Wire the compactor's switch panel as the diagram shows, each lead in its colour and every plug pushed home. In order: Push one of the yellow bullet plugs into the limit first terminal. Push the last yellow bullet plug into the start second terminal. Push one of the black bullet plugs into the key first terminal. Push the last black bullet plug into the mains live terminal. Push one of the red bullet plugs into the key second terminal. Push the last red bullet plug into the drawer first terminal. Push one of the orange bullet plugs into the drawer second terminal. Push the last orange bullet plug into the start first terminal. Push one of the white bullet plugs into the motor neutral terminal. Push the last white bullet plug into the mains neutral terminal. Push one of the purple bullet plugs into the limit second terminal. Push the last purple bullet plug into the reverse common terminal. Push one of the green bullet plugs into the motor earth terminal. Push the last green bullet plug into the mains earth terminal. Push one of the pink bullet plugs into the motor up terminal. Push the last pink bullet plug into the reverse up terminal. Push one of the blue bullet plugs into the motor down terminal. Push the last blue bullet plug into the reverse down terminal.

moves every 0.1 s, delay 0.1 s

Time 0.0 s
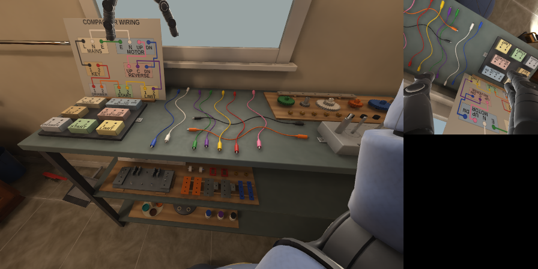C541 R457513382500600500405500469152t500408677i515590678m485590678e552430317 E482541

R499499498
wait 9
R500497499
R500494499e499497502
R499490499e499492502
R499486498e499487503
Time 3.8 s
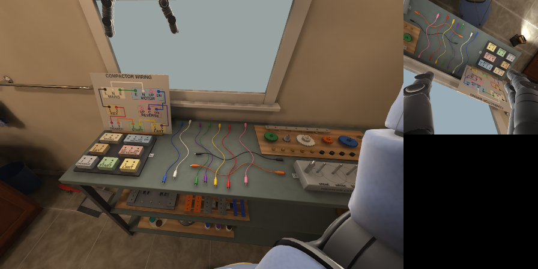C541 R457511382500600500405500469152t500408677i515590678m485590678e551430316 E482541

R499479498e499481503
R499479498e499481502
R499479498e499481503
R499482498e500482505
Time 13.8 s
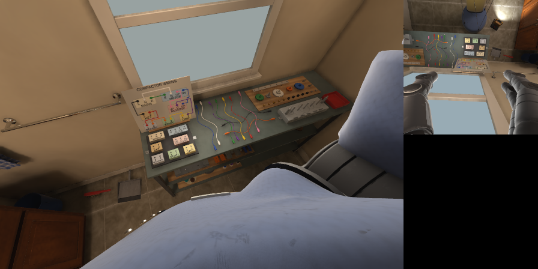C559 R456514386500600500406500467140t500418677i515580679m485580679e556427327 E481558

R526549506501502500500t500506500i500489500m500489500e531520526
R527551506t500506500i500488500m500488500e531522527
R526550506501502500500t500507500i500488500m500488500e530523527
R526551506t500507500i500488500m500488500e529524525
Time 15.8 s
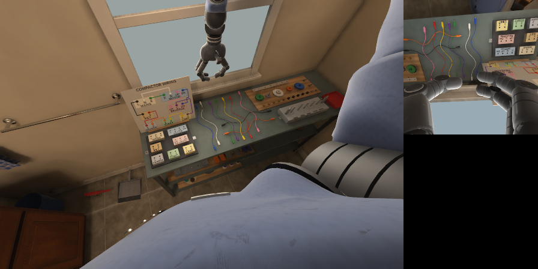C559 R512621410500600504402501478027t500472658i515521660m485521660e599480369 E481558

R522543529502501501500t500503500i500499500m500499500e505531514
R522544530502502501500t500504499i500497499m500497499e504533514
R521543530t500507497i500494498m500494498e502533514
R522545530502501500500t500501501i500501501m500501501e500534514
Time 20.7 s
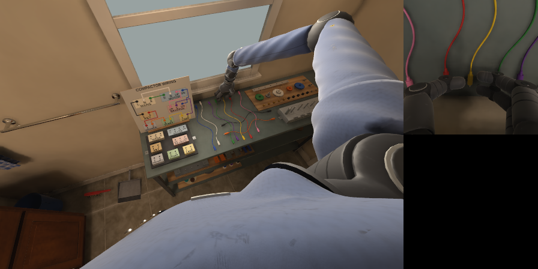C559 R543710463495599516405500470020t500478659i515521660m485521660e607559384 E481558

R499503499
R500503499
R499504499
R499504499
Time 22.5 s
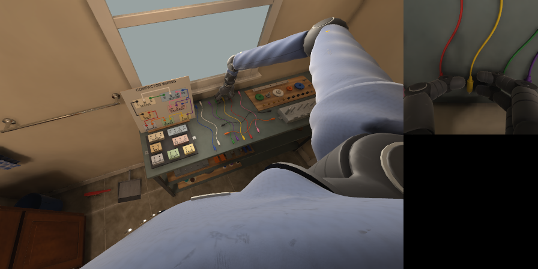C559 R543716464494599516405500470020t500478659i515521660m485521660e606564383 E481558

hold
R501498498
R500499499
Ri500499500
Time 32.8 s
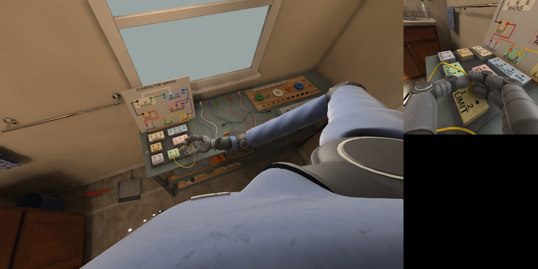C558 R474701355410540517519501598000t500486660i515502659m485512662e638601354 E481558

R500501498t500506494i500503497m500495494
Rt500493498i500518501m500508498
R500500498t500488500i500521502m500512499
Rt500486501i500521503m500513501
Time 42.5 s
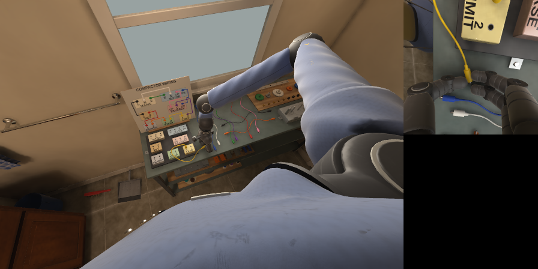C559 R506716361500600500457500590006t500482659i515509661m485510660e596575386 E481558

R506500500t500507497i500495497m500498498
Rt500502500i500499500m500499500
Rt500503498i500496498m500498500
Rt500506497i500494497m500496499
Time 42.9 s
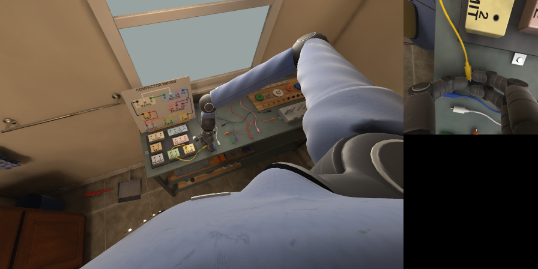C559 R508716362500600500456500590004t500483659i515510661m485508659e599575385 E481558

Rt500508496i500492496m500495498
Rt500506497i500494497m500497498
Rt500502499i500498499m500501500
Rt500499500i500501500m500504502
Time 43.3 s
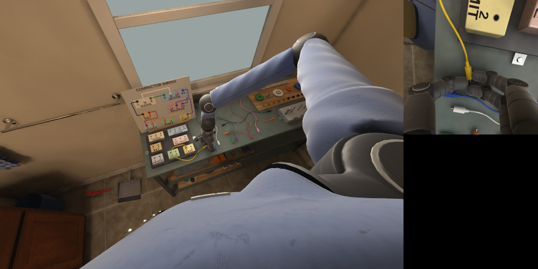C559 R508716362500600500456500590001t500483659i515510661m485504658e599575385 E481558

Rt500497500i500502500m500506502
Rt500496500i500504500m500506501
Rt500495500i500505500m500506500
Rt500490500i500513499m500515500
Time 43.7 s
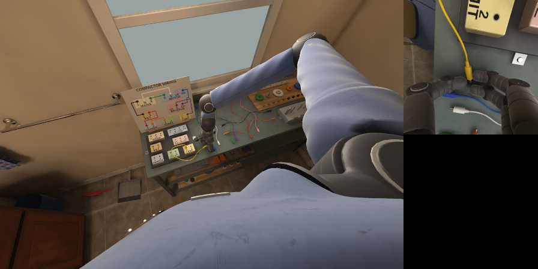C559 R508716362500600500456500590007t500481659i515512661m485509659e599575385 E481558

Rt500494500i500511500m500513501
Rt500497500
Ri500503500
hold
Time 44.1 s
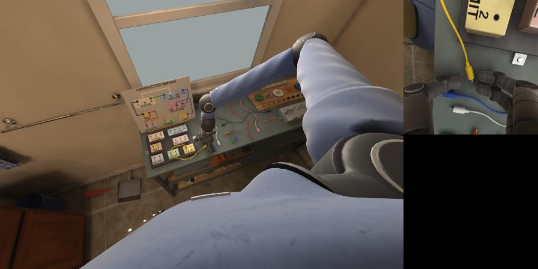C559 R508716362500600500456500590028t500474659i515524661m485523660e599575385 E481558

Rt500501500m500501500
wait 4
R496495496501500498500
R493492492502499497500
R489490489503499496500
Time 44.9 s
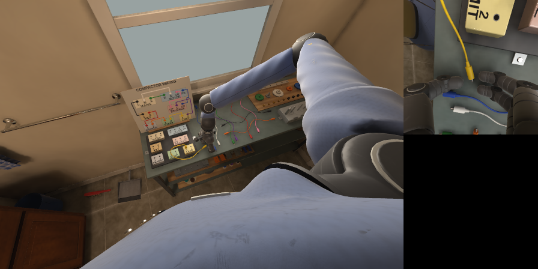C559 R508716361501600500456500590027t500474659i515524660m485524660e597575385 E481558

R488490487503500495500
R489490488502500496500
R491491490501500497500
R495495494501500498500
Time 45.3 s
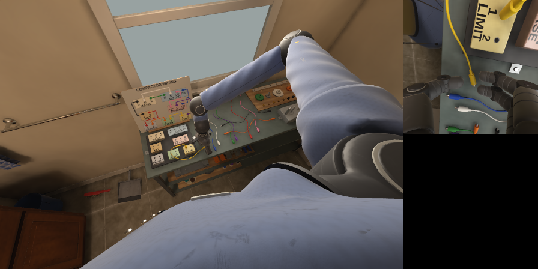C559 R504712357506600504455500589027t500474659i515524660m485524660e587574388 E481558

R499498497
hold
hold
R496504500500498499500t500504500i500496500m500496500
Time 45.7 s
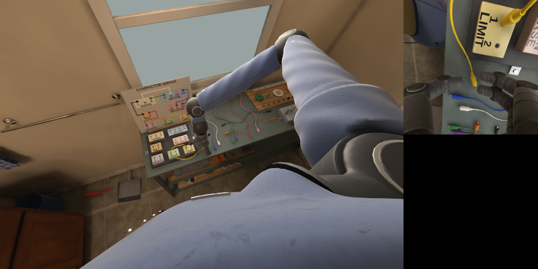C559 R503711355508600504455500589027t500474659i515524660m485524660e584574389 E481558

R494508501499497499500t500505500i500495500m500495500e493503501
Rt500505500i500495500m500495500
R498501500500499500500t500503500i500495500m500495500
R500506499t500503500i500495500m500495500
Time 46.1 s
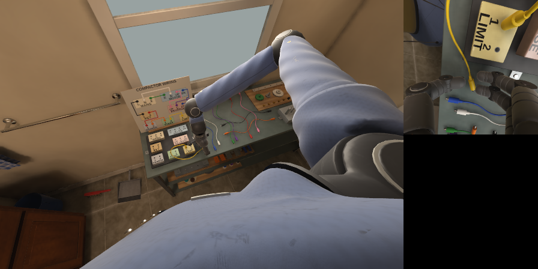C559 R501713356509600504453501588019t500479659i515520660m485520660e581575390 E481558

R501511499t500503500i500495500m500495500
R500508499t500504500i500495500m500495500
R499502499500499500500t500504500i500495500m500501500
R499499498500498500500t500499499i500495500
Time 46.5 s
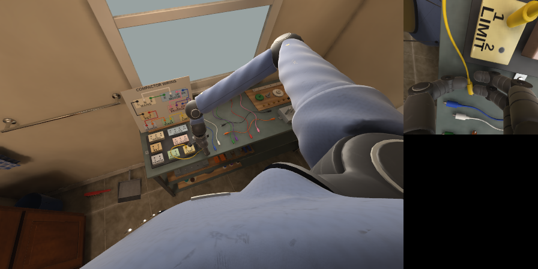C559 R501716356508600504452501588009t500482659i515514660m485514660e581577389 E481558

R499499498501497500500i500495500
R499499499501497500500i500495500
R500499499500498500500t500508496i500496497m500493497
Rt500516492i500491494m500487494
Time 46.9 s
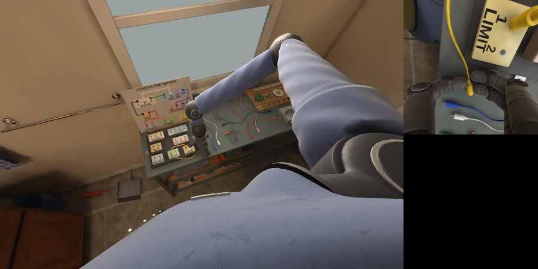C559 R501717356508600504449500586008t500482658i515509660m485516660e581577389 E481558

Rt500521488i500487491m500483491
Rt500519488m500484491
Rt500516490i500490495m500485493
Rt500513493i500493497m500487495
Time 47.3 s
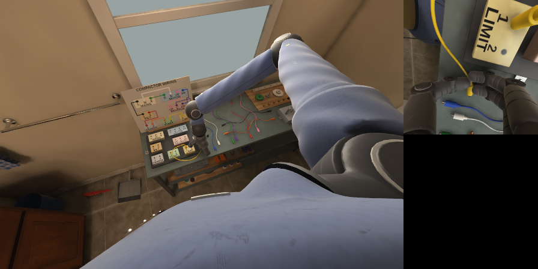C559 R501717356508600504448501586000t500488657i515505657m485513659e581577389 E481558

Rt500510494i500495498m500490496
Rt500509495i500496498m500490496
hold
hold
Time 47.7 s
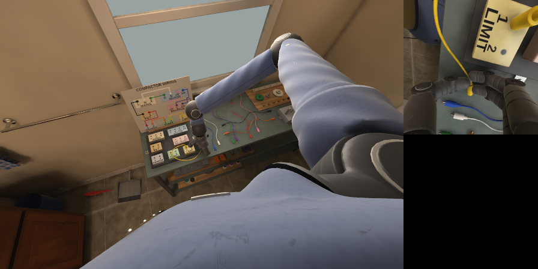C559 R502717356508600504448501586000t500488658i515505658m485513660e581577389 E481558

R499496499
R499491499
R499484498500500501500
R497477498500501503500e511485500
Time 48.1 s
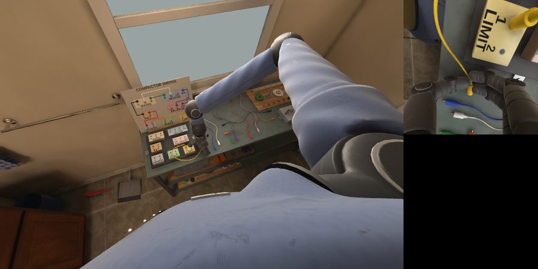C559 R501716356508600504448501586000t500487659i515505659m485513660e581576389 E481558

R493470497500503507500
R489465494500506513500e543483492
R486463493499508519500t500511493i500494497m500490495e559483485
R483462492498510524500t500513491i500492495m500488494e572488476
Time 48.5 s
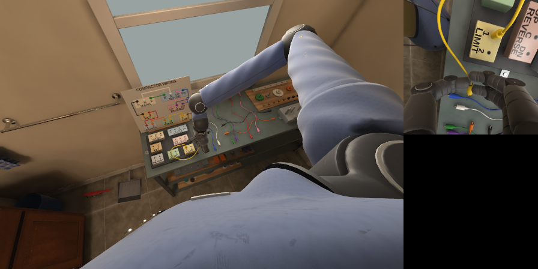C559 R499703355498600504453495588000t500487659i515505659m485513660e591569388 E481558

R480461491496511527500t500515490i500491495m500486493
R479463491495510527500t500517488i500489493m500484492
R476463492494511529500t500519487i500488493m500483491
R471467492492511532500t500521485i500487492m500481490e570518452
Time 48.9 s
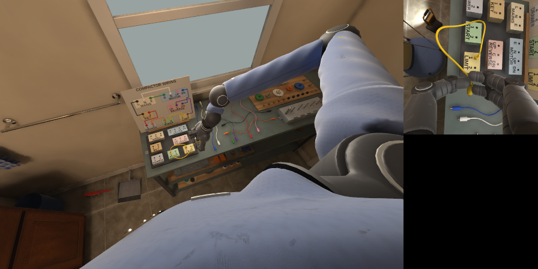C559 R491689353468595503468486594000t500487659i515504658m485513660e619567377 E481558

R466473493491511534500e556526454
R462485496490510533500i500487491m500480489e536534464
R459497499490509531500t500521484e517543474
R459508500491507528500e501546484
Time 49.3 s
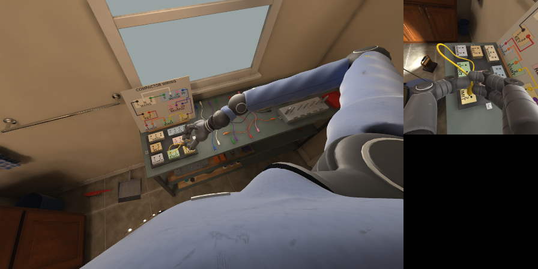C559 R474675350428569501491490599000t500488659i515503658m485513660e638577363 E481558

R462515501493505523500e489545492
R471520500496503515500
R481522498498502508500
R490523498
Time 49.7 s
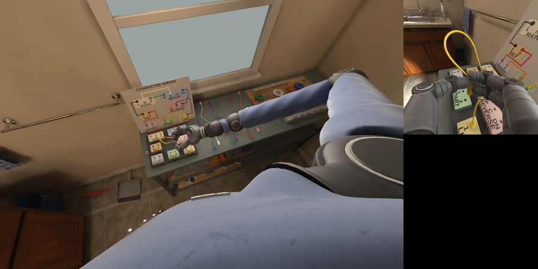C559 R459680350410544501500499600000t500488659i515503658m485513660e634594360 E481558

R495524498t500521485i500487492m500481490
R497521499t500519487i500489493m500482491
R497519498t500516490i500491495m500485493e493509500
R497514499t500513492i500493496m500488494
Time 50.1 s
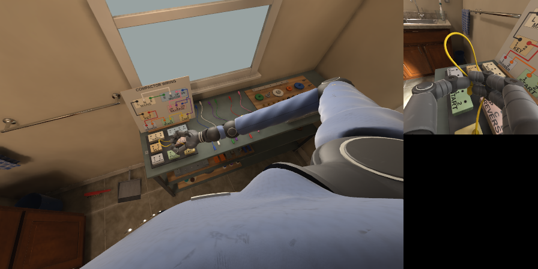C559 R456690350409541501501500600000t500488660i515504659m485513661e630602359 E481558

R498508499t500511493i500494497m500489495
R499504499
hold
hold
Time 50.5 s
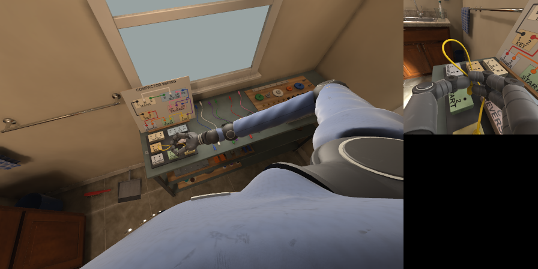C559 R455695351409541501501500600000t500488660i515504659m485513661e628604359 E481558

hold
hold
R501502494
R503504489
R502505491
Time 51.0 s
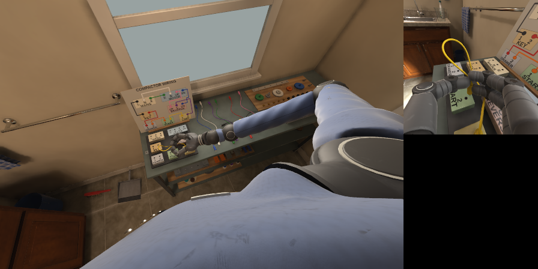C559 R456696349409541501501500600000t500488660i515504660m485513661e629605359 E481558

R500504496
R497503499
R496503499
R497504499
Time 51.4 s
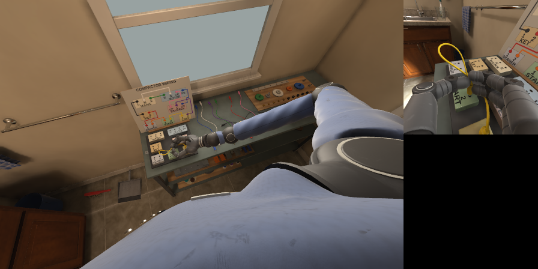C559 R456698348409541501501500600000t500488660i515504660m485513661e628607358 E481558

R498505499
R500505499
R502507499t500514491i500492495m500487494
R506509499t500516489i500491493m500485492
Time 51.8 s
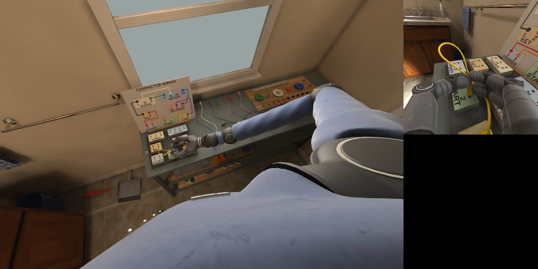C559 R455699348409541501501500600000t500488660i515504660m485513661e627608358 E481558

R508509499t500518487i500489492m500483491e504499498
R510512499t500519486i500488491m500482490
R510513499t500521484i500486491m500480489
R508512499t500522483i500486490m500479488
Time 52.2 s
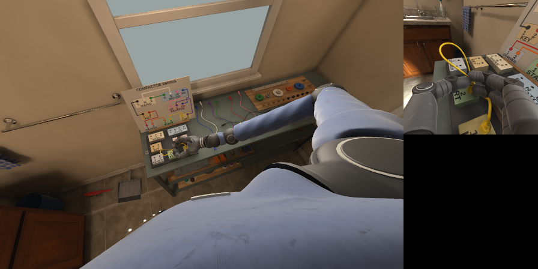C559 R458701348409541501501500600000t500488660i515503659m485513661e628607358 E481558

hold
hold
R504509499
R502505499t500519486i500490493m500483490
R500501499t500506493i500503498m500495495
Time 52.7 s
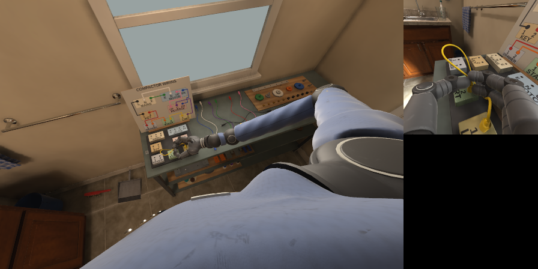C558 R458701349408540501501500600000t500488660i515503659m485513661e629608358 E481558

R500500499t500491499i500517501m500507498
Rt500487499i500520502m500511499
Rt500486500i500520503m500513501
Rt500492500i500509501m500507501
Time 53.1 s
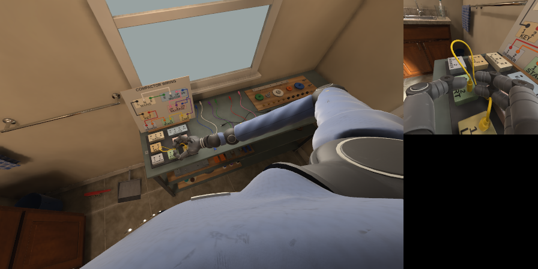C559 R458701348409541501502500600013t500481659i515516659m485517659e629607357 E481558

Rt500498500i500503500
Ri500499500
Rt500501500
R500499499
R502496498
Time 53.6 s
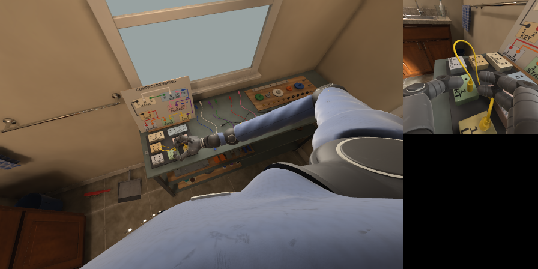C559 R458701348409541501502500600028t500474659i515524660m485524660e629607357 E481558

R504491498
R509482498
R513473499e518479497
R515464500502499500500e522472497
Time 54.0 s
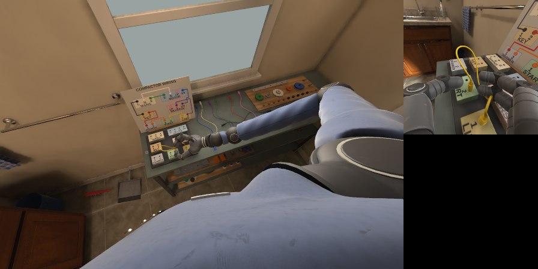C559 R460697348409541501502500600028t500474659i515524660m485524660e632605356 E481558

R515458501504498499500e523468497
R516463503510494496500
R517470508518490494500
R520481513525486492500
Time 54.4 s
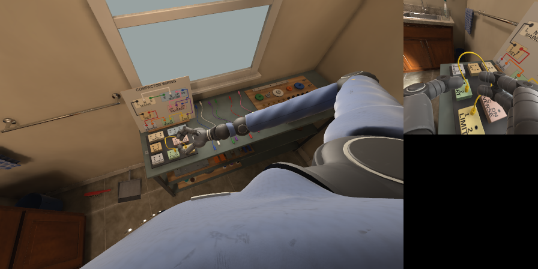C559 R468680349411545501496489599028t500474659i515524660m485524660e641592355 E481558

R522490515529482490500
R523494516531479488500e510468502
R524495518532478488500e508468502
R523494518531476488500
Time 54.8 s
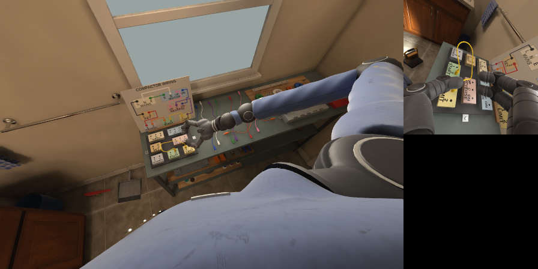C559 R478676356418557501467451581028t500474659i515524660m485524660e646579355 E481558

R523495516529475488500
R524495516528474488500
R524495517527473488500
R523495517525472488500e500475505
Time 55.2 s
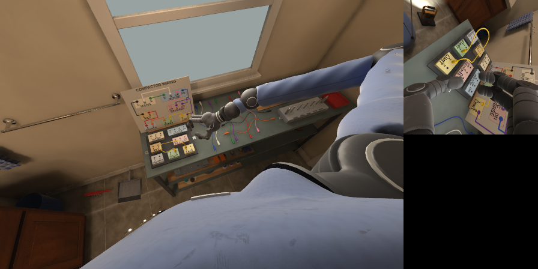C559 R489675364428570500435433535028t500474659i515524660m485524660e649568355 E481558

R522495517524471488500
R523495518524470488500
R523497518522469489500
R525501518520468489500e494481507
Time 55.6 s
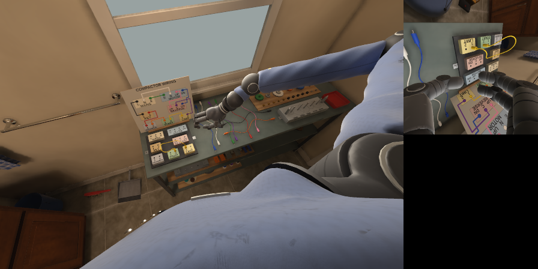C559 R498674371439580499421440486028t500474659i515524660m485524660e649559357 E481558

R526505519520467488500
R527510520519466488500
R528514521517465489500
R528515521515465489500e487490511
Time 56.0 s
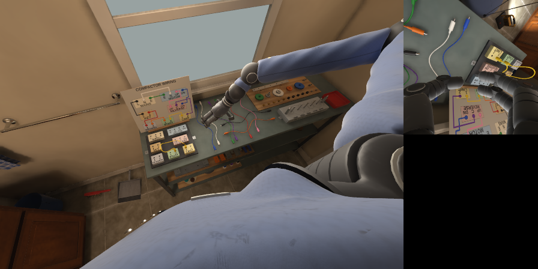C559 R512677381455589498438467429028t500474659i515524660m485525660e646552360 E481558

R528515521514464489500e485488513
R528515522512464489500
R528516521511464489500
R529515521510462489500
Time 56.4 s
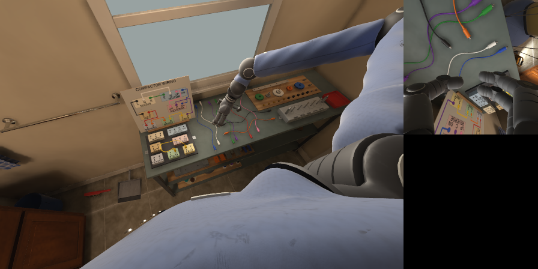C559 R525683390471596496481490402028t500474659i515524660m485524660e641548364 E481558

R528516520508463489500
R526517519506465490500
R522520516504470492500
R516525511503478494500
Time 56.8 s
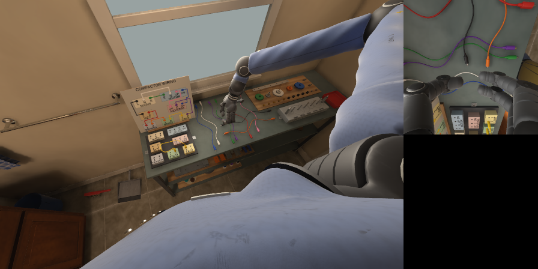C559 R536690398485599495528500404028t500474659i515524660m485524660e635546369 E481558

R510529507502486495500
R505531503e498536500
R501530499501498499500e502537497
R501526497e499525499
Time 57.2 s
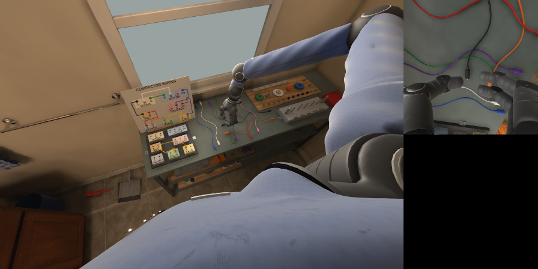C559 R542704402492600495549499413028t500474659i515524660m485524660e630553372 E481558

R499516498
R499505499
hold
hold
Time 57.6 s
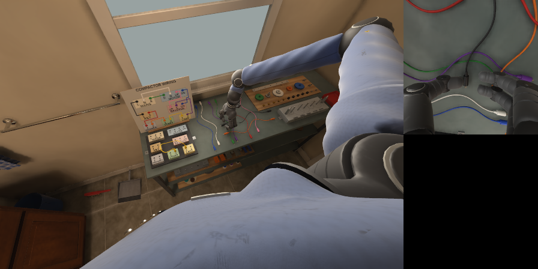C559 R541711402493600495550500413028t500474659i515524660m485524660e628559372 E481558

hold
hold
hold
R498503505500501500500t500505500i500495500m500495500
R497507509
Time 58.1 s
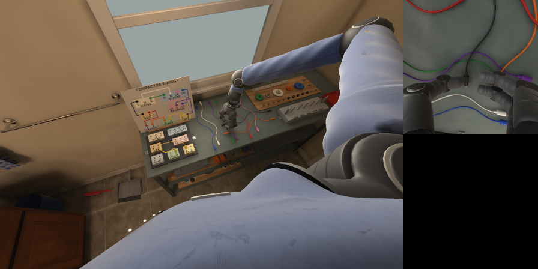C559 R541711402492600496550500413028t500474659i515524660m485524660e629559372 E481558

R498505507500501500500i500495500m500495500
R499502501t500503500i500495500m500495500
R500505498t500503500i500495500m500495500
R500509498t500503500i500495500m500495500
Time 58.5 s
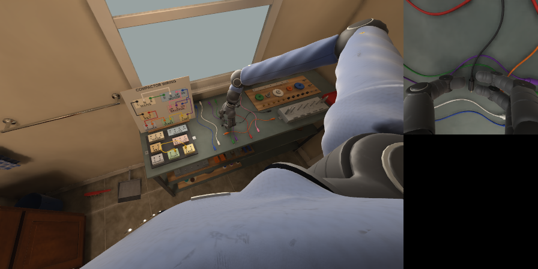C559 R541713405492600496548500412017t500479659i515518660m485519660e627561373 E481558

R499507498t500504500i500495500m500495500
Rt500504500i500495500m500495500
Rt500504500i500495500m500495500
Rt500499500i500495500m500500499
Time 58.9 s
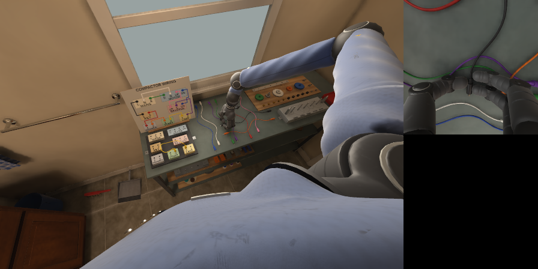C559 R541717405492600496548500412007t500483659i515512660m485513660e626563374 E481558

R500499499i500495500m500501499
Rt500499499i500495499
Ri500495500
Rt500505498i500498499m500497499
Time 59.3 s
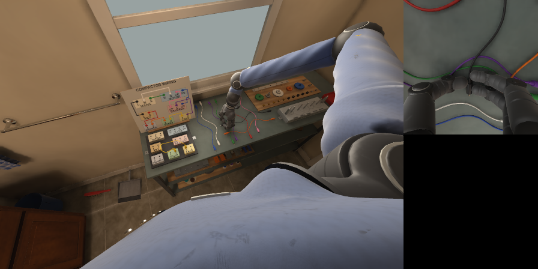C559 R541716405492600496548500412005t500482659i515507660m485513660e626563374 E481558

hold
hold
Ri500499499
hold
